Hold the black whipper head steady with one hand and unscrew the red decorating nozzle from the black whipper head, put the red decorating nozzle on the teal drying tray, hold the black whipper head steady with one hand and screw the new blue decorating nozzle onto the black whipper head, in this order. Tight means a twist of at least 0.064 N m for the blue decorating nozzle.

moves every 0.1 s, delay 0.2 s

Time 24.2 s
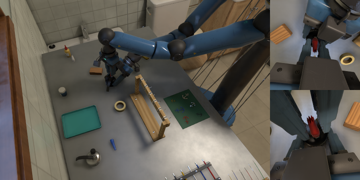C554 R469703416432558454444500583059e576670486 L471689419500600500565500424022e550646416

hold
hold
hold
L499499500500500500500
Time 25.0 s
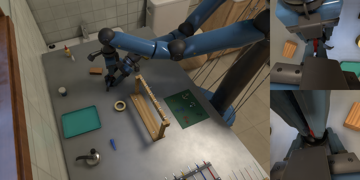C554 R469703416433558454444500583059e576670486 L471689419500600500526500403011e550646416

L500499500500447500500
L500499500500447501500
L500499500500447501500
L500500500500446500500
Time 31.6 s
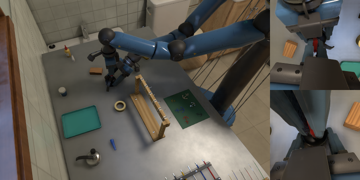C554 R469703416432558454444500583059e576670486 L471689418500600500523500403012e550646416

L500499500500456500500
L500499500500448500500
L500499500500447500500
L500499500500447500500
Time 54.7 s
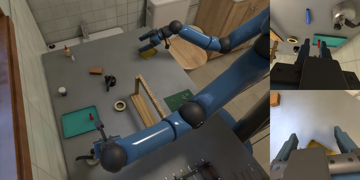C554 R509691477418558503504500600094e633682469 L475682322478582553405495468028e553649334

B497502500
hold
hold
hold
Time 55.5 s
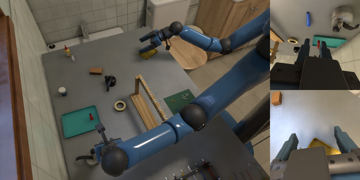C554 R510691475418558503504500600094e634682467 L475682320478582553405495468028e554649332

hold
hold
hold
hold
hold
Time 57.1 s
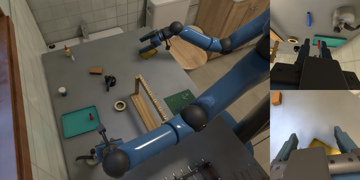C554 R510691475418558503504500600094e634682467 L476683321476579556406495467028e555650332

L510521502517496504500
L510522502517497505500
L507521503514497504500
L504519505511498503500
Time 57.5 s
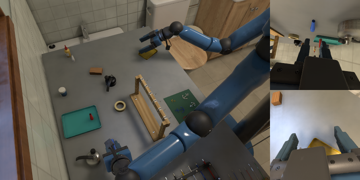C554 R510691475418558503504500600094e634682467 L480692321468563571408498461028e561656329

L500517510507499502500
L497515512
L496511511501500500500
L497508508
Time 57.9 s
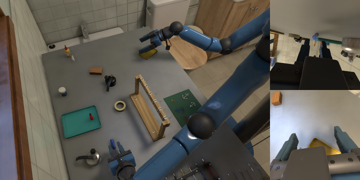C554 R510691475418558503504500600094e634682467 L481700324464550579409500458028e563658328

L498503504
hold
hold
L500500500500500500472
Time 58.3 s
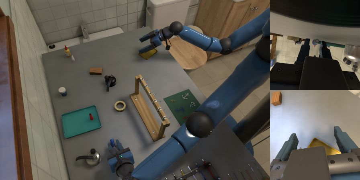C554 R510691475418558503504500600094e634682467 L480703327464550579409500459028e562658330

hold
hold
hold
hold
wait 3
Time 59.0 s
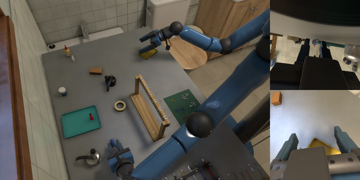C554 R510691475418558503504500600094e634682467 L480703327464550579409500459022e562658330

hold
hold
R497499496 L500488500
R493499492 L499474500
R493499492 L495464500497504504500
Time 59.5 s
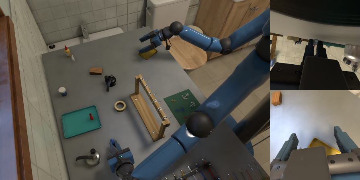C554 R510691475418558503504500600094e634682467 L480703327464550579409500459011e562658330

R495500494 L490458501494509509500
R497500496 L482454504490515516500
L476454510486521522500
L474462525484525526500
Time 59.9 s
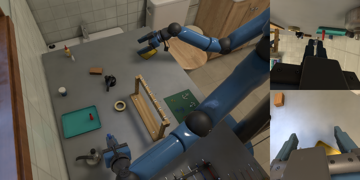C554 R507691471418558503504500600094e631680466 L476686327466552578406488467011e561657330

L474471540484527527500
R500500501 L476477549485528527500
L479481552487529526500
L483486554488529525500
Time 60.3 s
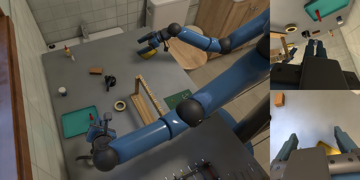C554 R507691471418558503504500600094e631680466 L465670341475559577415449512011e550644334

L487489555489528525500
L492495557490528525500
L497499559490528523500
L499502560491528522500
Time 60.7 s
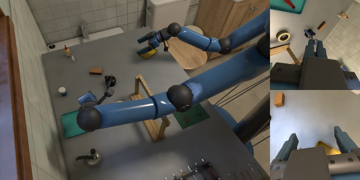C554 R507691471418558503504500600094e631680466 L458665365484565574455428553011e542640346

L499502559493528522500
L500502559494529521500
L502503559495530520500
L506503558496530520500
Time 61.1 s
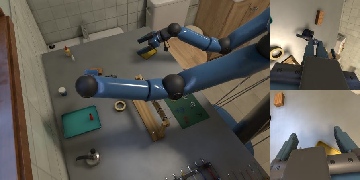C554 R507691471418558503504500600094e631680466 L457666391493571570508430571011e539642361

L511504557496530521500
L519506556496530520500
L525507554497529519500
L528509552499529518500
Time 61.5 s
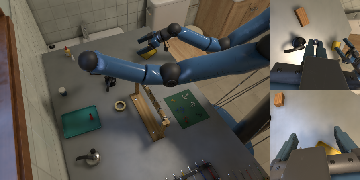C554 R507691471418558503504500600094e631680466 L461667417502575566559446559011e537642376

L530509550499530517500
L531508550499530517500
L530508550500530516500
L529509549501529515500
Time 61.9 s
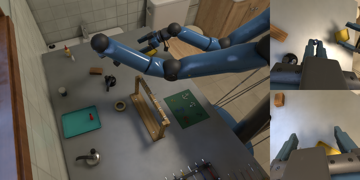C554 R507691471418558503504500600094e631680466 L474671441510578561592469525011e542649389

L528508546502527514500
L524506539502524512500
L519505532502520510500
L514504524502515507500
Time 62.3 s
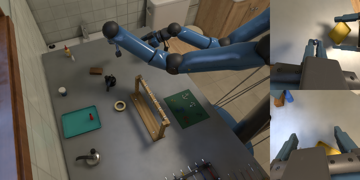C554 R507691471418558503504500600094e631680466 L486675462517581557598491483011e547653402

L511503517501510504500
L505501508501505502500
L502500502
L500500500500500500500
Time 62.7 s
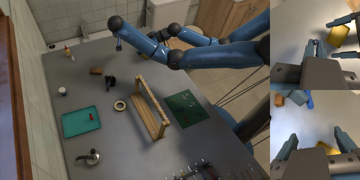C554 R507691471418558503504500600094e631680466 L492677471521581554593500463011e549653408

hold
L500499500
hold
B503496507
B508489518
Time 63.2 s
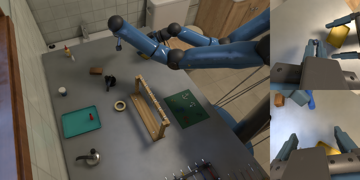C554 R507691471418558503504500600094e631680466 L492677472521581554593501462011e549653409

B513481531
B518474542
B523468553
B527463561
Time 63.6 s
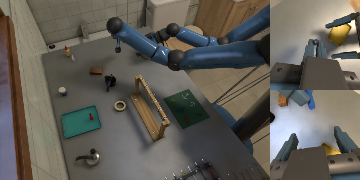C554 R504690467418558499499500600094e628680469 L489676467518581555595501468011e550653408

B530460568
B532458572
B533457574
B533457573
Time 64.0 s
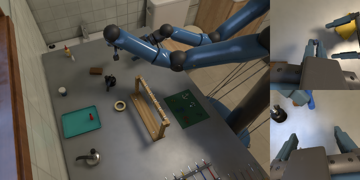C554 R495690456420557484481500598094e617680480 L481676453508581558599501485011e551653405

B531459570
B529462565
B525466558
B521472548
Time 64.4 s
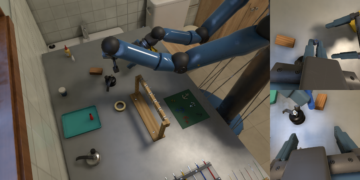C554 R487691440425558466459500591094e601680490 L474677434495581558600501508011e553653403

B515479537
B510485525
B505492512
hold
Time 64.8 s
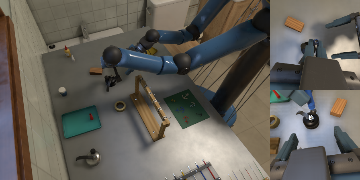C554 R484691428431558456446500584094e589680495 L472677420486581556597501523011e555653401

hold
hold
hold
hold
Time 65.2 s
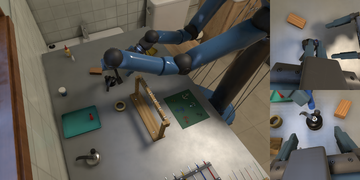C554 R484691426432558454444500583094e587680495 L472677418485581556597501525011e555653401

R493508496500500500481 L499507501
R487517491 L499515500
R483521488 L500518499
R481522487 L499517499500499501500
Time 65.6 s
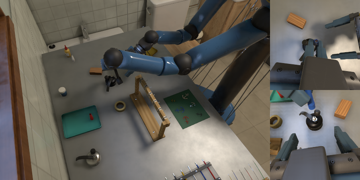C554 R482692425432558454444500583094e587679495 L472678418485581556597501525011e555653401

R480517486 L499513499
R480511487 L500509500
R484506489
R488504492
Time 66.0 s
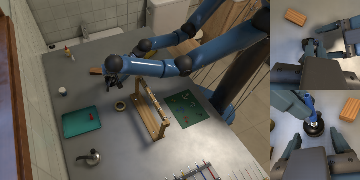C554 R474701419432558454444500583075e580673491 L471685417484581556597501526011e557655401

R494502496
hold
hold
R500499500500499500460
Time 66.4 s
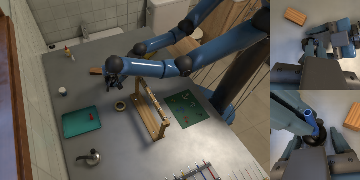C554 R469703416432558454444500583075e575666487 L471686417484581556597501526011e557656401

R500499500500499500460 L500500500
R500500500500500500460
R500500500500500500460
R500500500500500500460
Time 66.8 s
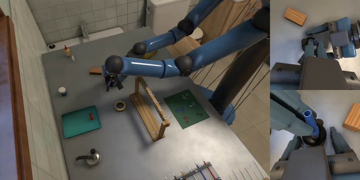C554 R469703416433558454443500582066e575666487 L471686418484581556597501526011e557656401

R500500500500500500490
R500500500500500500490
R500500500500500500490 L500502500
L500503500
L500504500
L500504500
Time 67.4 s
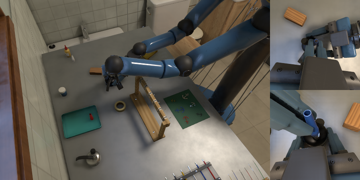C554 R469703416433557454443500582059e575666487 L471686417484581556597501526011e557656401

L500504500
L500503500
L500503500
hold
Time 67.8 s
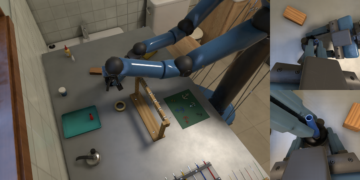C554 R469703416433557454443500582059e575666487 L471688417484581556597501526011e557656401

hold
hold
hold
R500500499
hold
hold
L500500500500500500500
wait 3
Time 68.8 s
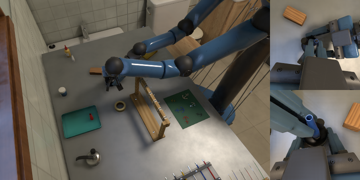C554 R469703416433557454443500582059e575666487 L471688417484581556597501526010e557656401

L500500500500500500512
hold
hold
hold
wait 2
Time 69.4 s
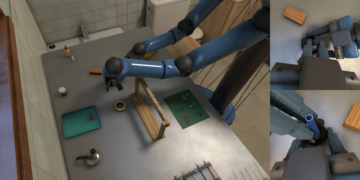C554 R469703416433558454443500582059e575666487 L471688417484581556597501526022e557656401

L500501501497500499500
L500502501491500498500
L500502501485500496500
L500502502481500494500
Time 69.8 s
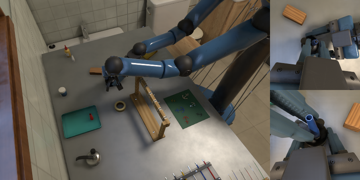C554 R469703416433558454443500582059e575666487 L471688417485583553597501526022e557656402

L500501503478500494500
L499500502477500494500
L500500502478500493500
L500499501480500494500
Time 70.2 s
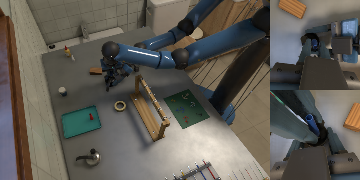C554 R469703416433558454443500582059e575666487 L471689418492596526597501525022e554652409

L500498501485492495500
L500499501492472497500
L500499500497455499500
L500500500500449500500
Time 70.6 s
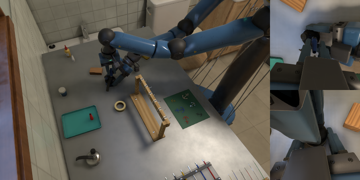C554 R469703416433558454443500582059e575666487 L471689419500600501593500536022e550645418

L500500500500449501500
L500500500500449500500
L500500500500449500500
L500500500500448500500
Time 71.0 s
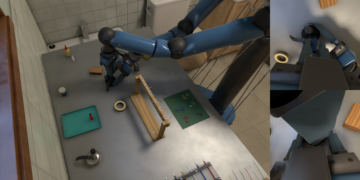C554 R469703416433558454443500582059e575666487 L471689419500600499542501591022e550645418

L501500500500457500478
L500500500500477500500
hold
hold
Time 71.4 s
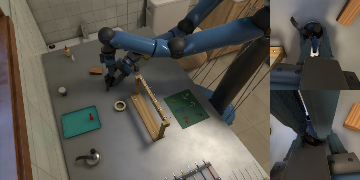C554 R469703416433558454443500582059e575666487 L471689419500600500476501597022e550645418

hold
hold
L500500500500508500500
L500500500500528500500
L500500500501545500500
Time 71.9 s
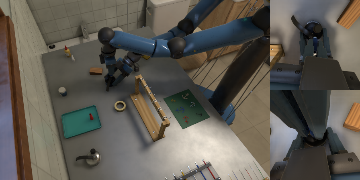C554 R469703416433558454443500582059e575666487 L471689419500600500475501597012e549645418

L500500500501550500500
L500500500500551500500
L500500501500551500500
L500500501501551500500
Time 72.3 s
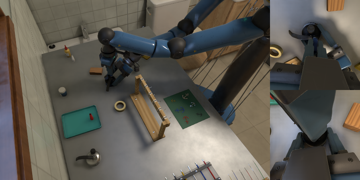C554 R469703416433558454443500582059e575666487 L471689419500600500540500592012e550645418

L500500501501551500500
L501500501501551500500
L501500501500551500500
L501500501500551499500
